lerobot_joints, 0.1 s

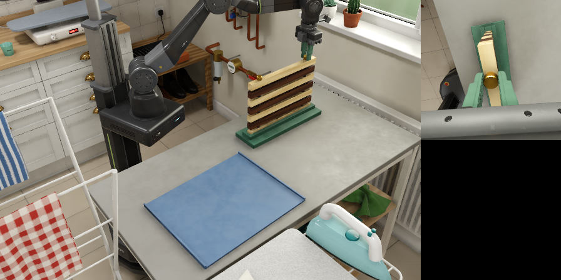R joints -45 55 33 0 92 158, 593 437 298, 0 0 -100, 92 -40 0, 21. Torso joints 509. Base. Camera 1261 -1156 1146, -48 64 -60, 82 57 -4
{"j1.pos": -44.7, "j2.pos": 54.7, "j3.pos": 32.9, "j4.pos": 0.2, "j5.pos": 92.3, "j6.pos": 158.5, "grip.pos": 19, "t1.pos": 508.9, "forward.pos": 0.0, "left.pos": 0.0, "turn_left.pos": 0.0}

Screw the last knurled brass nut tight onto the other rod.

{"j1.pos": -44.7, "j2.pos": 54.7, "j3.pos": 33.0, "j4.pos": 0.2, "j5.pos": 92.3, "j6.pos": 166.5, "grip.pos": 33, "t1.pos": 508.9, "forward.pos": -0.2, "left.pos": 0.2, "turn_left.pos": 0.0}
